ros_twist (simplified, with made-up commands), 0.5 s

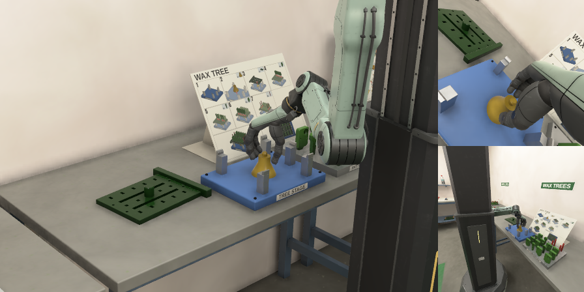R 0 -444 65, 0 -1 -100, 49 -87 1, 48, tips 20 22 149, 27 90 150, 5 90 150, -16 90 146. Base. Camera 1060 1113 863, -47 -80 -38, -87 50 2

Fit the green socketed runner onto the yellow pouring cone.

twist: {linear: {x: 0.026, y: -0.005, z: 0.060}, angular: {x: 0.00, y: 0.00, z: 0.03}}
gripper: {position: 0.048}
thumb: {thumb_x: 0.000, thumb_y: 0.000, thumb_z: 0.000}
index: {index_x: 0.000, index_y: 0.000, index_z: 0.000}
middle: {middle_x: 0.000, middle_y: 0.000, middle_z: 0.000}
ring: {ring_x: 0.000, ring_y: 0.000, ring_z: 0.000}
cmd_vel: {linear: {x: 0.000, y: 0.000}, angular: {z: 0.000}}
